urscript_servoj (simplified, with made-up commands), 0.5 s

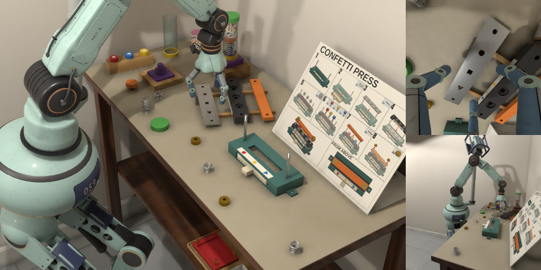R joints -54 25 105 -12 44 34, 262 390 838, -1 0 -100, 88 47 -1, 93, tips 0 -55 146, 47 27 147, -47 27 147. Torso joints 174. Camera 811 -1180 1895, -28 76 -59, 94 34 0
servoj([-0.9429, 0.4436, 1.8353, -0.2136, 0.7678, 0.6000])
rq_move(87)
set_thumb([0.000, -0.055, 0.146])
set_index([0.047, 0.027, 0.147])
set_middle([-0.047, 0.027, 0.147])
set_torso([0.174])

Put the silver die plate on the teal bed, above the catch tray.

servoj([-0.9381, 0.4792, 1.8425, -0.2223, 0.7241, 0.6073])
rq_move(106)
set_thumb([0.000, -0.049, 0.146])
set_index([0.043, 0.025, 0.147])
set_middle([-0.043, 0.024, 0.147])
